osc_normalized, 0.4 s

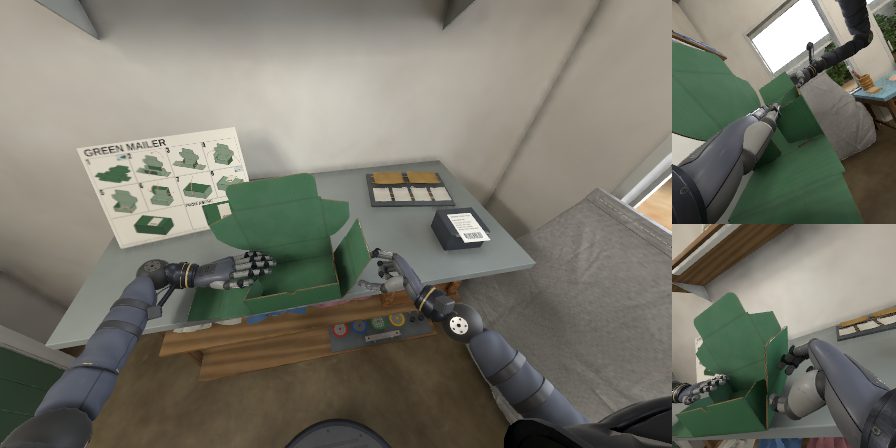R 446 -134 936, 34 87 -35, 91 -22 34, 38, tips 15 20 124, 24 73 126, 6 73 125, -10 40 67, -22 39 60. L 498 158 845, -6 -61 -79, -6 79 -61, 28, tips 48 -106 74, 26 -144 97, 4 -153 102, -18 -145 98, -40 -124 84. Base. Camera 125 -14 1427, 70 -11 -70, -16 -99 0

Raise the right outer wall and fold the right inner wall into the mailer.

[0.081, 0.182, 0.076, -0.391, -0.165, 0.431, 0.21, 0.000, 0.000, 0.000, 0.000, 0.000, 0.000, 0.000, 0.000, 0.000, 0.000, 0.000, 0.000, 0.000, 0.000, 0.000, 0.000, 0.000, 0.000, 0.000, 0.000, 0.000, 0.29, -0.008, -0.008, -0.001, 0.000, 0.000, 0.000, 0.000, 0.000, 0.000, 0.000, 0.000, 0.000, 0.000, 0.000, 0.000, 0.000, 0.000, 0.000]
